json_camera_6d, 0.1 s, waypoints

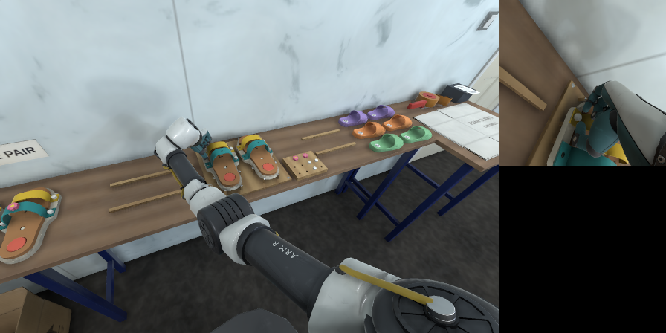R -171 -52 814, 34 56 76, -34 -68 65, 9, tips 17 29 107, 18 63 107, 6 44 69, -10 41 61, -22 40 55. Base. Head -30 40. Camera 583, 5 -71 -71
{"arm": {"position": [-0.171, -0.052, 0.814], "rotation": [-0.876, 0.481, 0.037, -0.344, -0.676, 0.652], "gripper": 0.009, "thumb": [0.017, 0.029, 0.107], "index": [0.018, 0.063, 0.107], "middle": [0.006, 0.044, 0.069], "ring": [-0.010, 0.041, 0.061], "little": [-0.022, 0.040, 0.055]}, "base": [0.000, 0.000, 0.000], "head": [-0.518, 0.698]}

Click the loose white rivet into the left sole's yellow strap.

{"arm": {"position": [-0.171, -0.052, 0.814], "rotation": [-0.876, 0.481, 0.037, -0.344, -0.676, 0.652], "gripper": 0.010, "thumb": [0.017, 0.029, 0.106], "index": [0.018, 0.064, 0.107], "middle": [0.006, 0.043, 0.072], "ring": [-0.010, 0.041, 0.063], "little": [-0.021, 0.039, 0.058]}, "base": [0.000, 0.000, 0.000], "head": [-0.515, 0.699]}
